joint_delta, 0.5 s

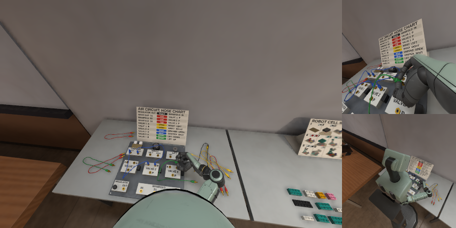R joints 41 -6 103 67 -96 -16, 449 -11 118, -4 85 -52, 100 6 3, 0, tips 23 42 128, 26 67 131, 8 54 75, -13 52 67. Torso joints 755. Base. Head 3 44. Camera 112 4 889, 72 4 -70, 5 -100 0

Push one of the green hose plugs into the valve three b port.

R490494440492543439500t502516492i502483489m500500500r500500500
